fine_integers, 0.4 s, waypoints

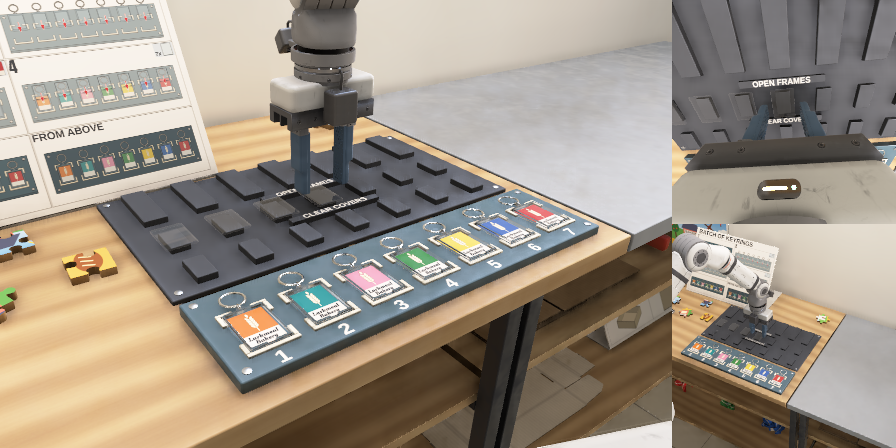R 640 46 26, -1 0 -100, 36 -93 0, 44. Camera 0 197 317, 85 -23 -47, -24 -97 2
64023,4627,2630,30867,5805,-83,4447

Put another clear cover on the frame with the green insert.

64191,4782,2122,30879,5799,-5,4447
